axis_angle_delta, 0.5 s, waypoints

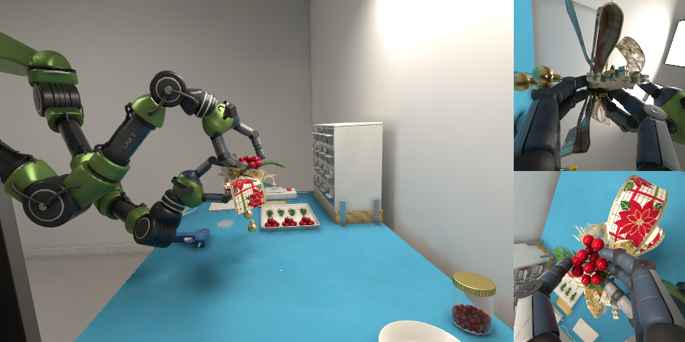R 763 -139 274, 45 -3 -89, -73 -59 -35, 41, tips 0 -47 145, 12 9 146, -12 12 148. L 736 -120 244, 96 14 23, -25 11 96, 28, tips 0 23 145, 12 -22 147, -12 -23 146. Camera 808 -790 364, -3 99 -17, 100 2 -6

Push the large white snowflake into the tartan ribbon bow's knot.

right position: 0.0 0.0 0.0; gripper: 2.5; thumb: 0.0 0.6 0.0; index: 0.0 -0.2 0.0; middle: 0.0 -0.7 -0.3
left position: 0.0 0.0 0.0; rotation: -0.39 -0.90 0.20 0.2; gripper: 3.4; thumb: 0.0 0.4 0.0; index: 0.0 -0.4 0.0; middle: 0.0 -0.2 0.0
